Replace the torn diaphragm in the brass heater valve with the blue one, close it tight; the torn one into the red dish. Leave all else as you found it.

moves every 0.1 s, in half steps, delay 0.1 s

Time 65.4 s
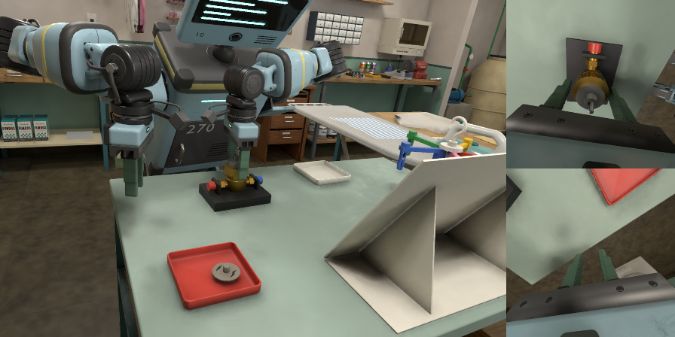C522 R451576400500600500505500400030e383523439 L496585454500600500464500593068e549520507

L500500500500502500460
L500500500500502500490
L500500500500514500490
L500500500500558500490
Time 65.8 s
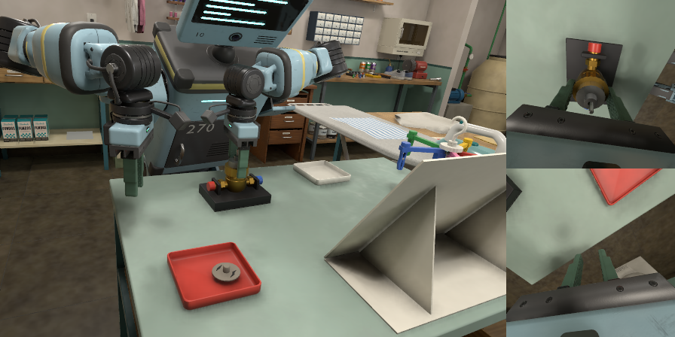C522 R451576400500600500505500400030e383523439 L496585454500600500465500594057e549521507

L500500500499598502500
L500502500501614503500e509520496
L499502502502616501500
L499502502500618500500
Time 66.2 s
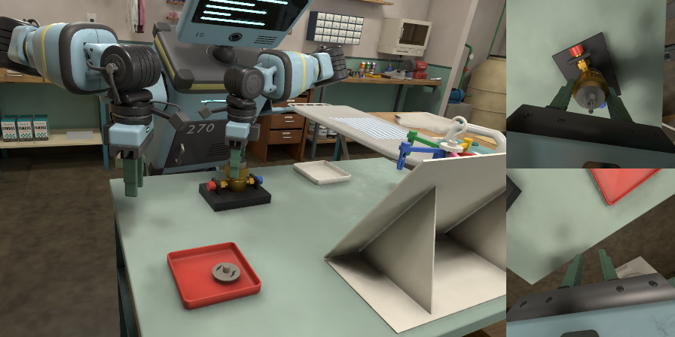C522 R451576400500600500505500400030e383524439 L496585454500600500525500597057e551524506

L499502502502618501500
L499502502502616501500
L499502502502616501500
L499502502502618501500
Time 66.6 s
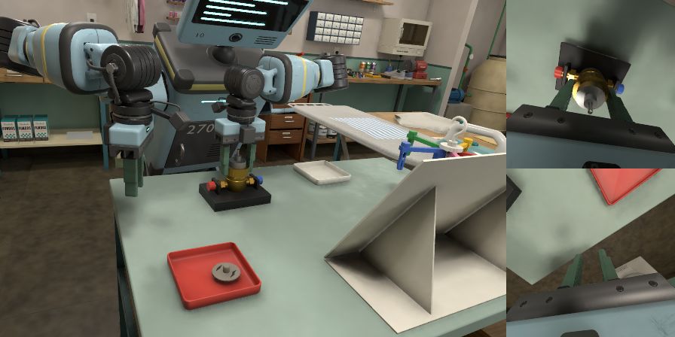C522 R451576400500600500505500400030e383524439 L496585454500600500591500542057e553529505

L499502502502618501500
L499502502502618501500
L499502502502616501500
L500502500502616501500e503510499
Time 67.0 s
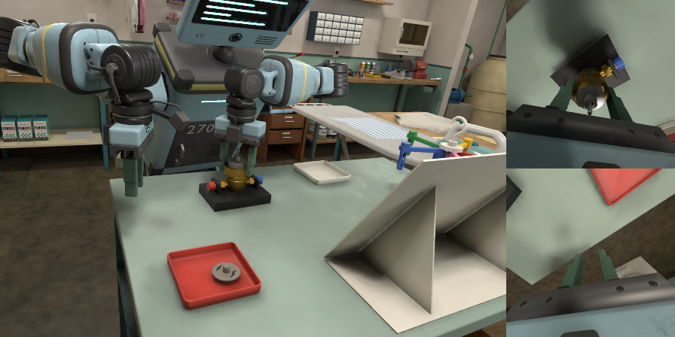C522 R451576400500600500505500400030e383524439 L496586454500600499594500467057e554534504

L502502501502618501500
L502502501502618501500
L502502501503616499500
L502504501503616499500
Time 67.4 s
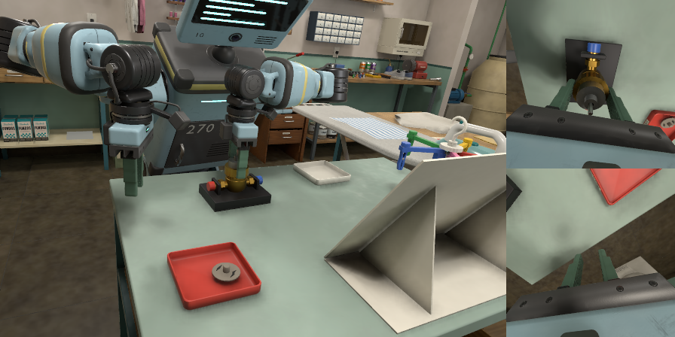C522 R450576400500600500505500400030e383524439 L496586454500600499523499403057e554536504

L502504501503618499500
L502504501503618499500
L502504501503618499500
L502504501501616498500
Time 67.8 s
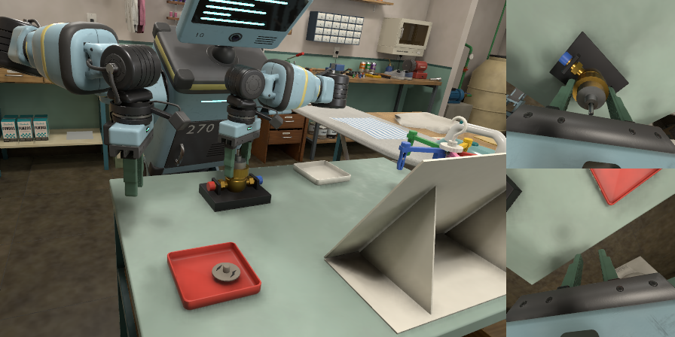C522 R450576400500600500505500400030e383524439 L496586454499600499440499420057e554540503

L502504501501616498500
L502504501501616498500
L500504500501618498500
L500504500501618498500
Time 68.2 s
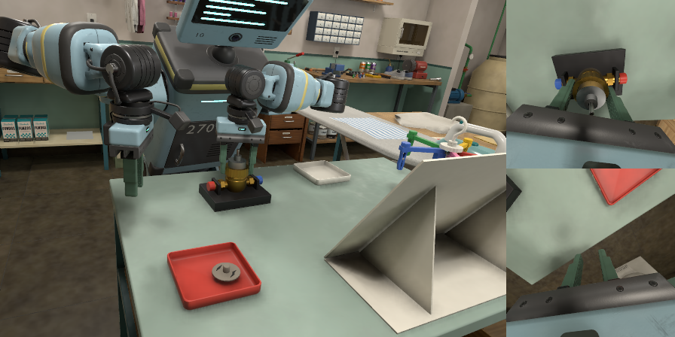C522 R451576400500600500505500400030e383524439 L496586454499600500400499495057e554542502

L500504500501602498500
L500504500500558500500
hold
hold
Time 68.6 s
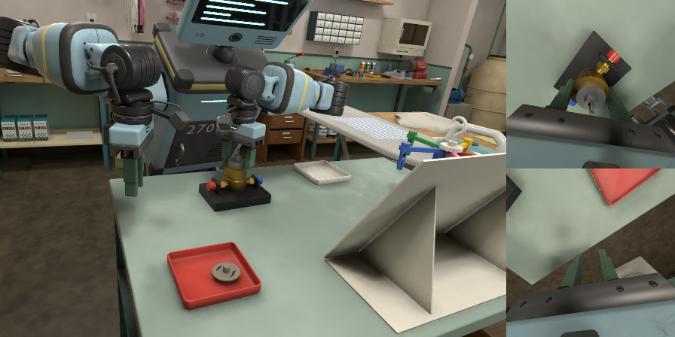C522 R451576400500600500505500400030e383524439 L496586454500600500420500560057e554544502

L500504500500500500510
hold
hold
hold
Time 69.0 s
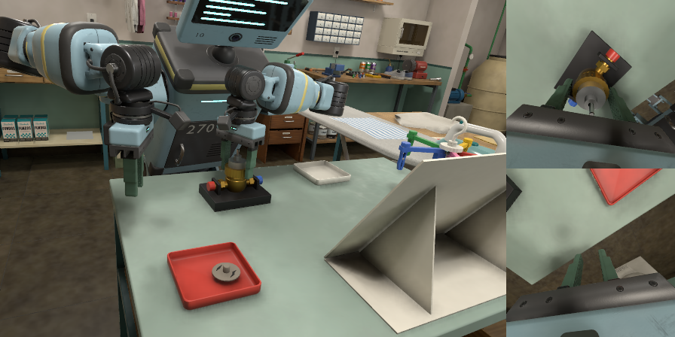C522 R451576400500600500505500400030e383524439 L496586454500600500421500561067e554544502

hold
L500498500500464500500e501486503
L500498500501418498500
L500498500501390498500
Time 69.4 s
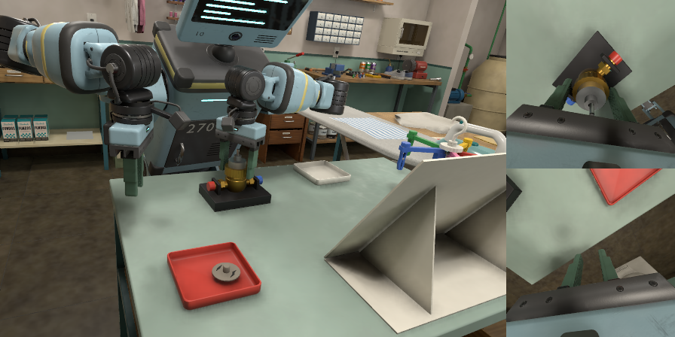C522 R451576400500600500505500400030e383523439 L496586454500600500415500553067e554543502

L500502500500384500500
L500498500498382499500
L500498500500382500500
L500498500500382500500
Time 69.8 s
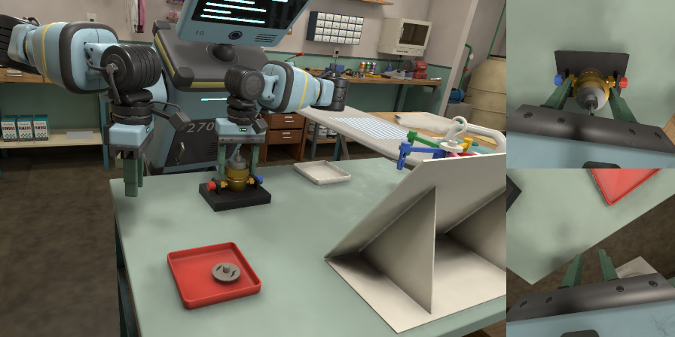C522 R451576400500600500505500400030e383523439 L496586454500600500408500460067e554541503

L500500500500384500500
L500500500500384500500e498486504
L500500500500382500500
L500498500500382500500
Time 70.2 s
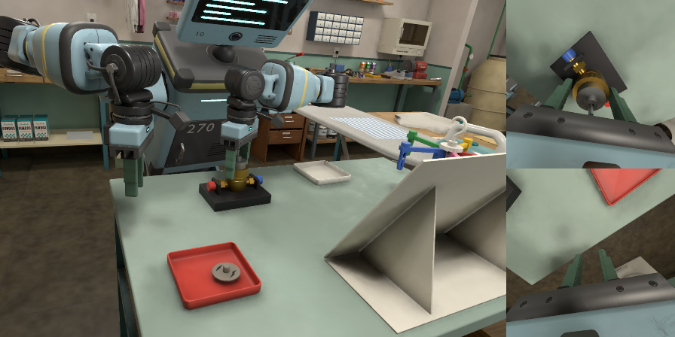C522 R451576400500600500505500400030e383523439 L496586454500600500472500404067e554539503

L500498500500384500500
L500502500501384498500
L500500500501384498500
L500500500498418499500
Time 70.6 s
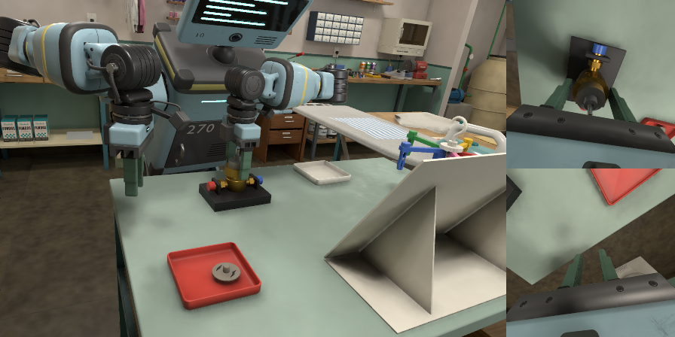C522 R451576400500600500505500400030e383524439 L496586454500600500556500417067e554536503

L500500500498464499500
hold
hold
L500500500500502500460
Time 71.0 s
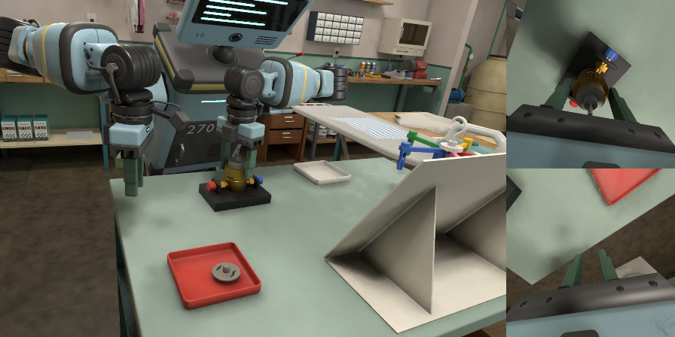C522 R451576400500600500505500400030e383524439 L496586454500600500576500435067e554535504

L500500500500502500460
L500500500500500500460
L500500500502500501490
L500500500502502501490
L500500500500536500490
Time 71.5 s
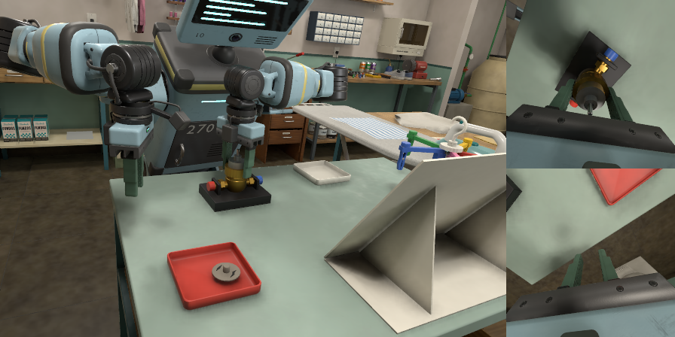C522 R451576400500600500505500400030e383524439 L496586454500600500576500435057e554535504

L500500500499582502500e501504498
L500502500501608503500
L500502500502616501500
L500502500502618501500
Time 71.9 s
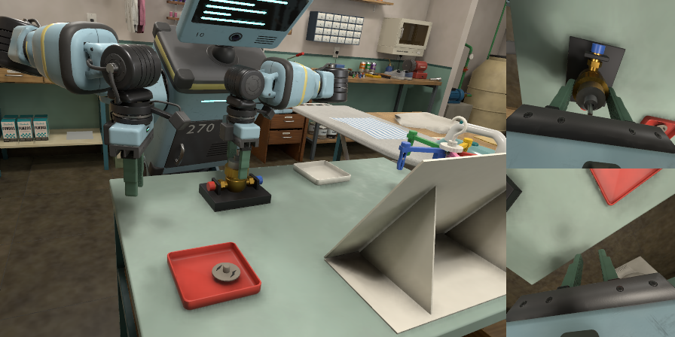C522 R451576400500600500505500400030e383523439 L496586454500600500544500410057e554536503

L500502500502616501500
L500502500502616501500
L500502500502618501500
L500502500500618500500
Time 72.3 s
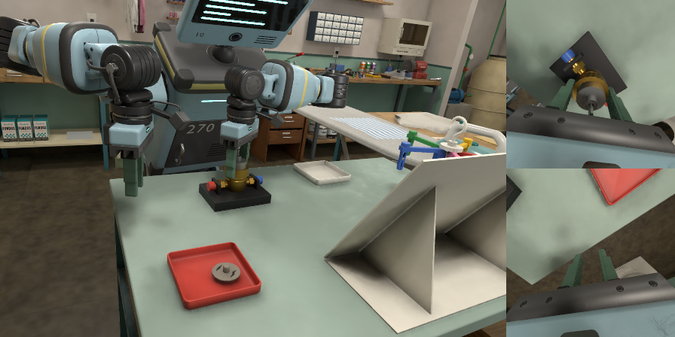C522 R451576400500600500505500400030e383523439 L496586454500600500449500414057e554540503

L500502500500618500500
L500502500500618500500
L499502502500622500490
L501502503500622500460
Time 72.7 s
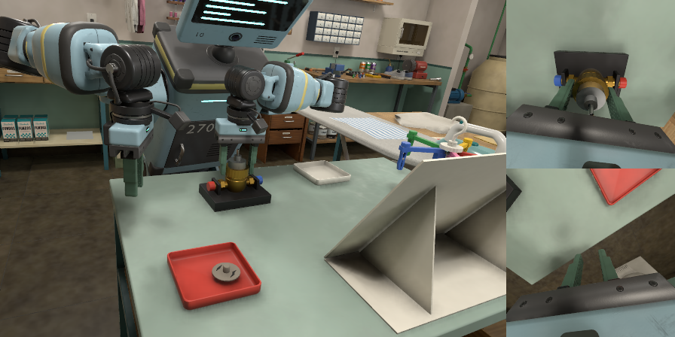C522 R451576400500600500505500400030e383524439 L496586454500600500402500482058e554542502

L501502503500622500490
L500500500499588502490
L501500498500540500490
hold
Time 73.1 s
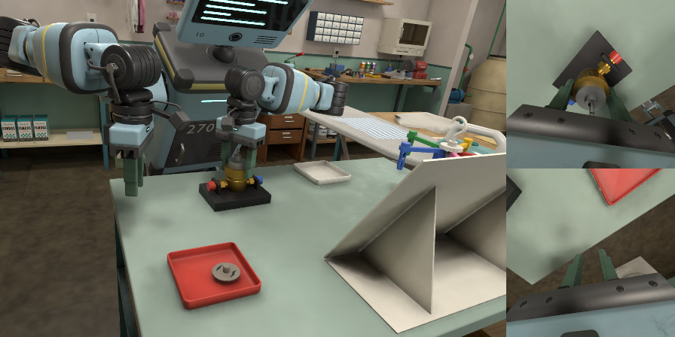C522 R451576400500600500505500400030e383524439 L496586454500600500418500557059e554544502

L500500500
hold
hold
L500500500500504500522
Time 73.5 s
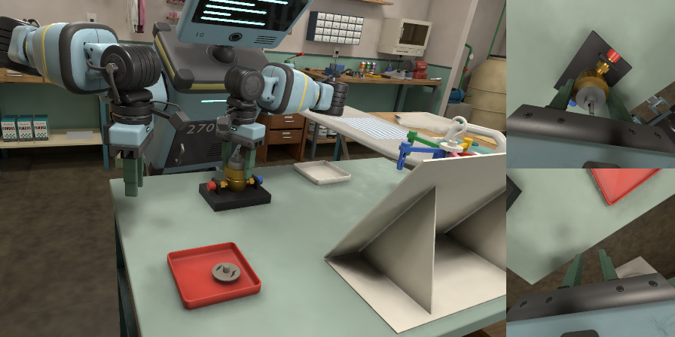C522 R451576400500600500505500400030e383523439 L496586454500600500420500560058e554544502

hold
hold
L500500500500500500500
L500490500
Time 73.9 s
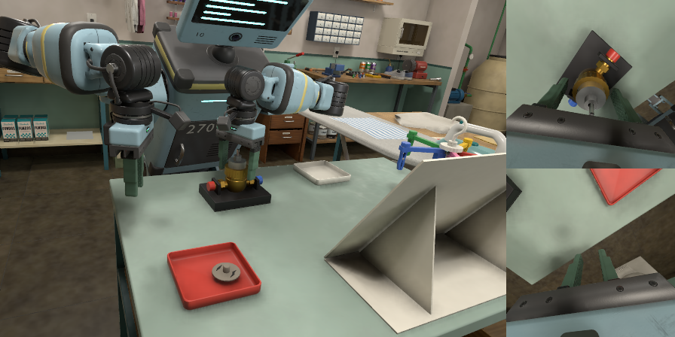C522 R451576400500600500505500400030e383523439 L496586454500600500421500561080e554544502

L500460500500498500500
L501428503500496500500
L504410509500492500500e494442508
L512414524500488500500e510430521
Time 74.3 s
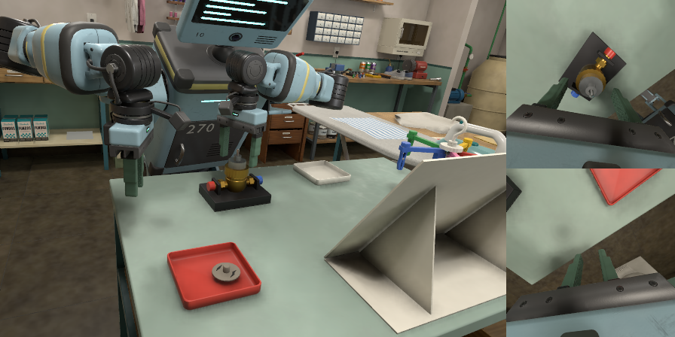C522 R451576400500600500505500400030e383523439 L496576454500600500420500560080e553540502

L526438554500486500500e540438536
L537466580500486500500
L543480592502486501500
L541486586502488501500
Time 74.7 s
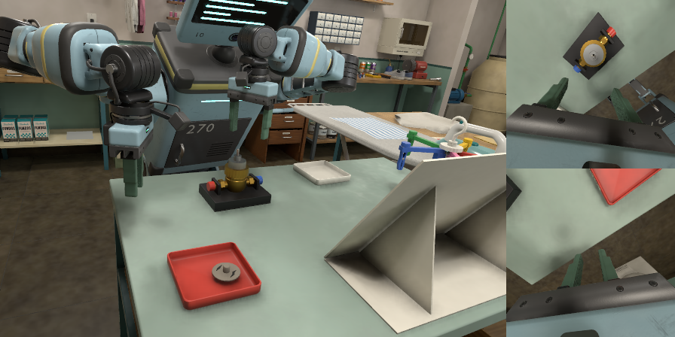C522 R451576400500600500505500400030e383524439 L502564468500600499414500551080e561528509

L533490571500492500500
L523492548501496498500
L510498523503498499500
hold
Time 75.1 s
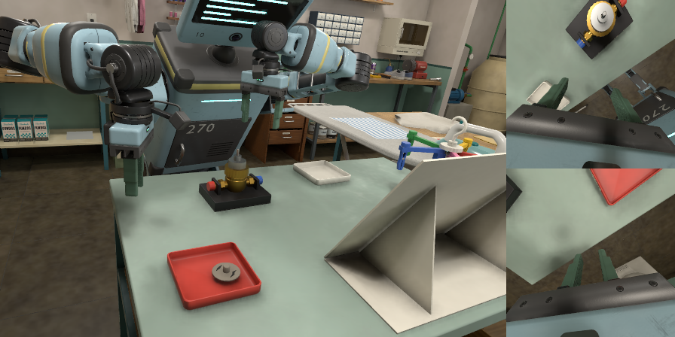C522 R451576400500600500505500400030e383524439 L508561481500600499411501546080e572527517

hold
hold
L500500500
hold
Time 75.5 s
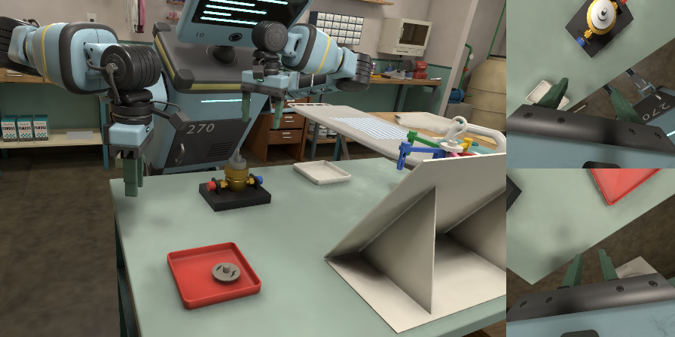C522 R451576400500600500505500400030e383524439 L508562481500600500411500546080e572527518

hold
hold
hold
hold
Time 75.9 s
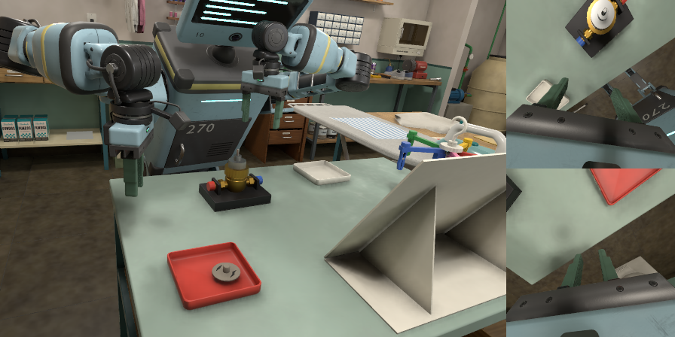C522 R451576400500600500505500400030e383524439 L508562481500600500411500546080e572527518

hold
hold
hold
hold
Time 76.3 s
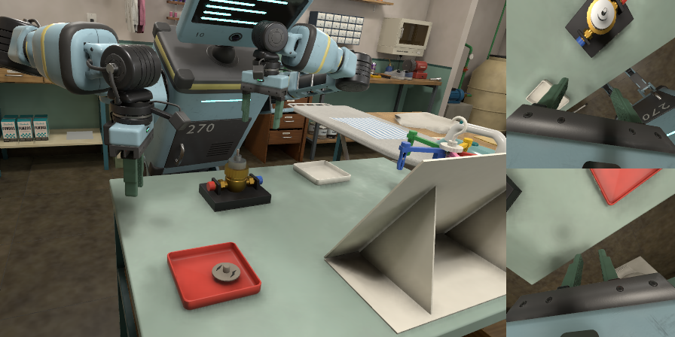C522 R451576400500600500505500400030e383524439 L508562481500600500411500546080e572527518

done
